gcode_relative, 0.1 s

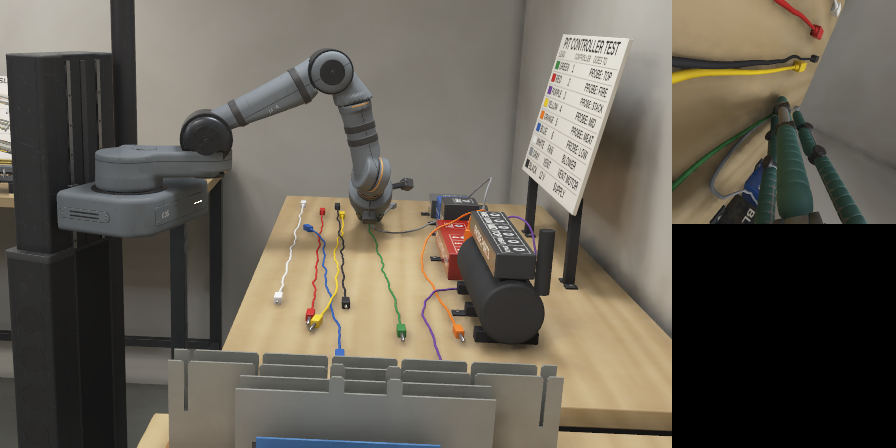R 423 501 883, -25 83 -49, -90 -2 43, 28. Base. Camera 1033 -1457 1347, -33 92 -23, 94 34 3

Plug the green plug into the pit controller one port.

G91 G1 X0.0 Y0.0 Z0.0 A0.1 B0.1 C0.0 S0.0
